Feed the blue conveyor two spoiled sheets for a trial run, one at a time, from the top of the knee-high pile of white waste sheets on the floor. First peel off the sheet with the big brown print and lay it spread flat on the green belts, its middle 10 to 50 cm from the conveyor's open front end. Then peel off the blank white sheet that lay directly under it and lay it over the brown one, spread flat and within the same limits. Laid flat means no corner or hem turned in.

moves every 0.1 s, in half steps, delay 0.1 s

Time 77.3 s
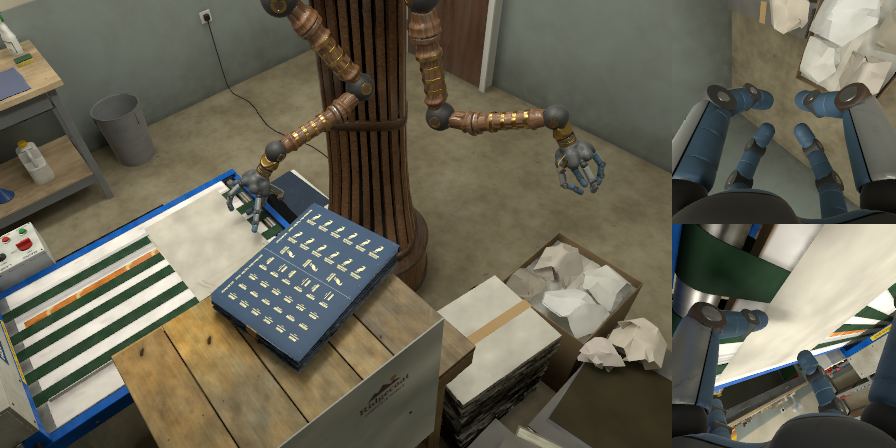C546 R373860624441575472432434467057t500462679i646500657m500538679r354500658e497784704 L689832594546582467412540475042t500531679i530500679m500470679r468500679e570800669

R518464521509472486500e497500516
R514444515511472487500e503498497
R511422512508474488500e499502489
R507408511508480490500e490508492
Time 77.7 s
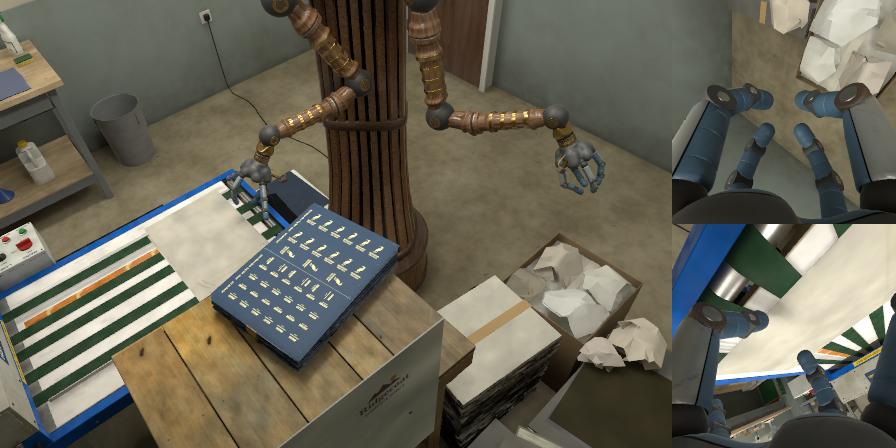C546 R379852628455582466435443449056t500462679i646500657m500538679r354500658e496784710 L689832594546582467412540475042t500531679i530500679m500470679r468500679e570800669

R505408510507486492500e482512496
R502424507504490495500e480512496
R500444506503494497500
R499470504
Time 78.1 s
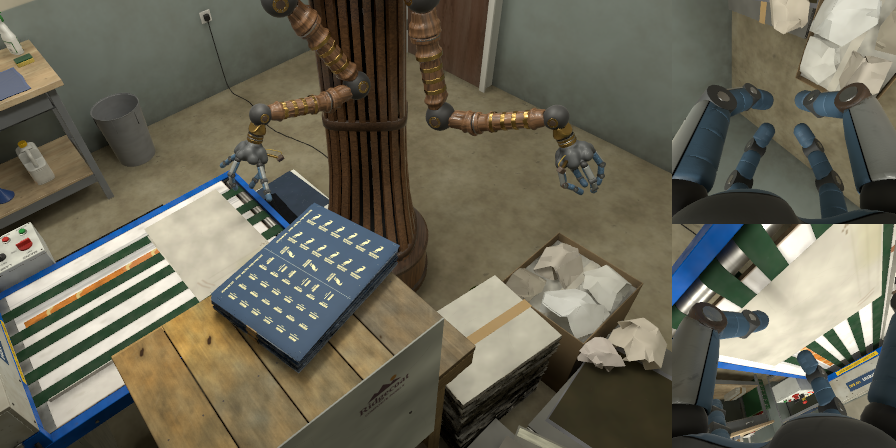C546 R381833630464586464439449439056t500462679i646500657m500538679r354500658e493786710 L689832594546582467412540475042t500531679i530500679m500470679r468500679e570800669

hold
R497500501
hold
hold
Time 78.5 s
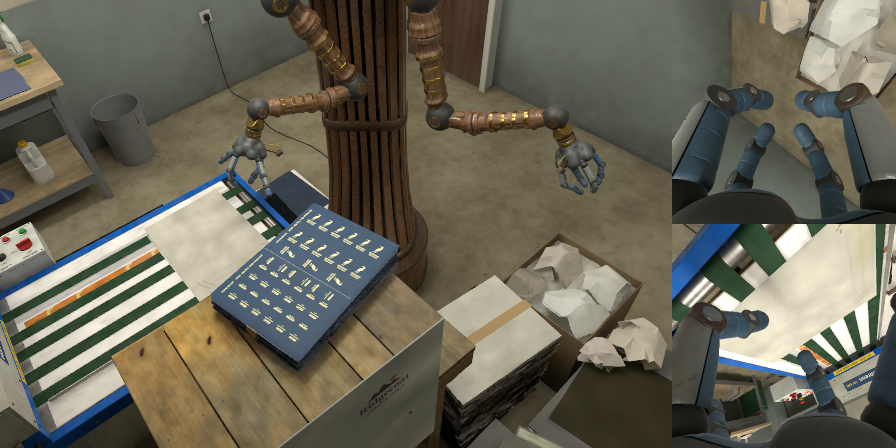C546 R381829630465587465440450438056t500462679i646500657m500538679r354500658e492787709 L689832594546582467412540475042t500531679i530500679m500470679r468500679e570800669

hold
hold
hold
hold
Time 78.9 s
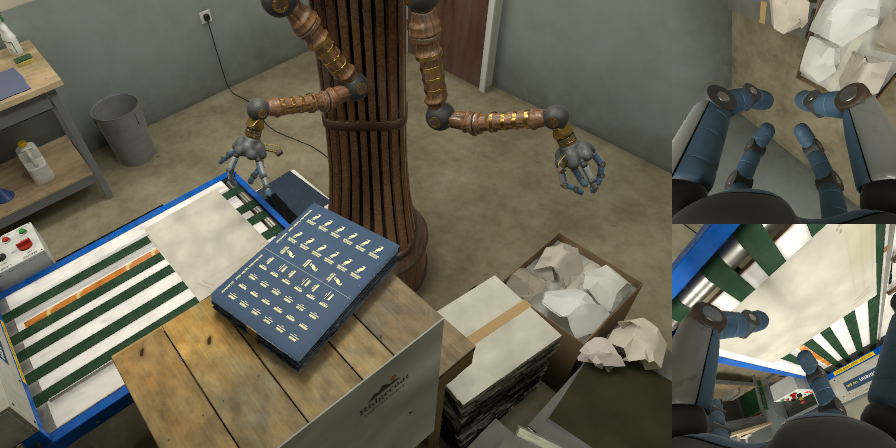C546 R381829630465587465439450438056t500462679i646500657m500538679r354500658e492787709 L689832594546582467412540475042t500531679i530500679m500470679r468500679e570800669

hold
hold
hold
hold
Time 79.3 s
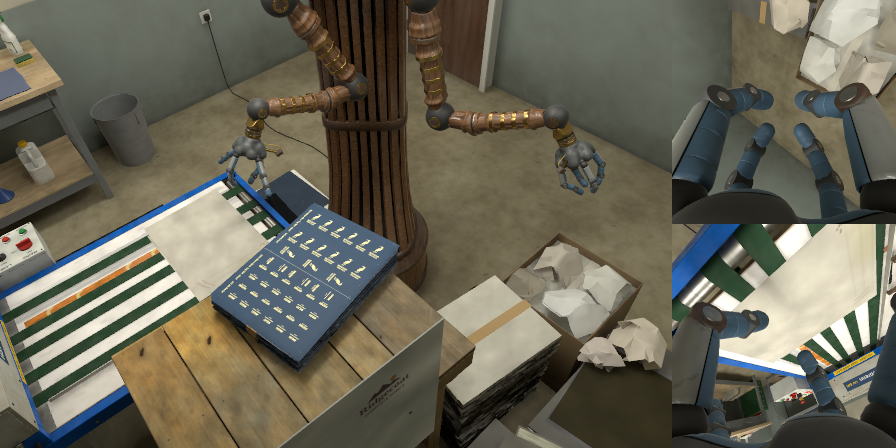C546 R381829630465587465439450438056t500462679i646500657m500538679r354500658e492787709 L689832594546582467412540475042t500531679i530500679m500470679r468500679e570800669

done
